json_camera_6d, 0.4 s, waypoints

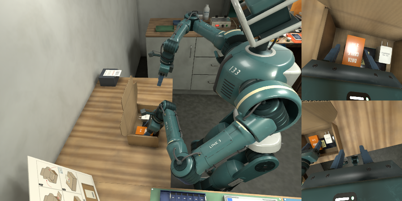R 50 -108 1073, -22 72 66, 14 -65 75, 47. L -30 159 1006, -51 60 61, 15 -64 75, 69. Base. Camera 798, -4 -76 -65
{"right": {"position": [0.050, -0.108, 1.073], "rotation": [-0.965, -0.258, -0.042, 0.140, -0.646, 0.750], "gripper": 0.047}, "left": {"position": [-0.030, 0.159, 1.006], "rotation": [-0.846, -0.478, -0.235, 0.153, -0.640, 0.753], "gripper": 0.069}, "base": [0.000, 0.000, 0.000]}

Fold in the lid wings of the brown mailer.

{"right": {"position": [0.034, -0.117, 1.024], "rotation": [-0.963, -0.265, -0.045, 0.142, -0.646, 0.750], "gripper": 0.000}, "left": {"position": [-0.033, 0.119, 0.972], "rotation": [-0.844, -0.486, -0.226, 0.166, -0.638, 0.752], "gripper": 0.069}, "base": [0.000, 0.000, 0.000]}
